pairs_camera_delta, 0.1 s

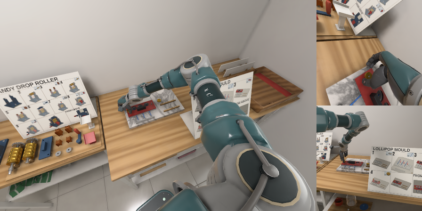R -206 30 807, 1 62 78, -84 -41 34, 43, tips 15 15 125, 24 73 125, 7 73 125, -10 40 66, -22 39 60. Base. Head -34 51. Camera 701, 0 -63 -78

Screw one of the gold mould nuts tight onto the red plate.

position x=-14 y=-4 z=+2 rotation rx=+0.1 ry=-0.1 rz=+0.1 grip=-13 thumb thumb_x=+1 thumb_y=+6 thumb_z=-1 index index_x=+0 index_y=+0 index_z=+0 middle middle_x=+0 middle_y=+0 middle_z=+0 ring ring_x=+0 ring_y=+0 ring_z=-1 little little_x=+0 little_y=+0 little_z=+0 | base forward=+0 left=+0 turn_left=+0.0
